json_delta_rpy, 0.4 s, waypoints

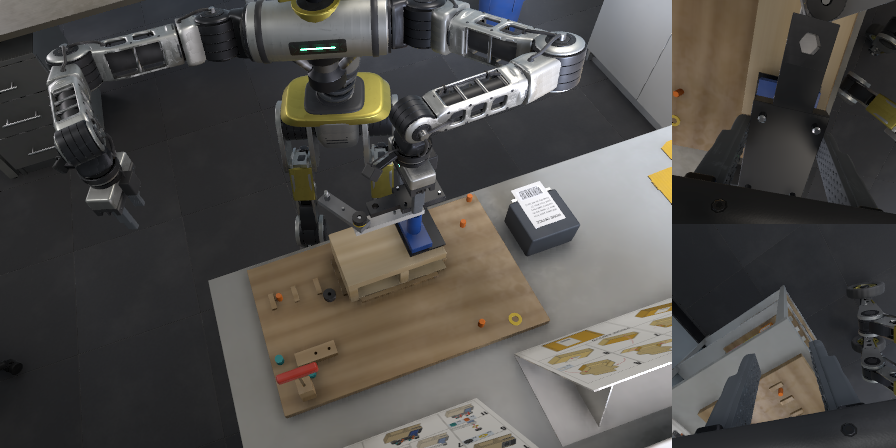R 431 -366 303, 0 0 -100, -100 0 0, 44. L 391 178 275, 1 0 -100, -94 -34 -1, 57. Base. Camera 980 135 1109, -53 -10 -84, -3 99 -10

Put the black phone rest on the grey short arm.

{"right": {"position": {"x": -0.1, "y": -0.1, "z": 0.1}}, "left": {"position": {"x": -30.1, "y": -88.8, "z": 10.2}, "rotation": {"roll": -0.3, "pitch": 0.1, "yaw": -0.1}, "grip": 0.34}}
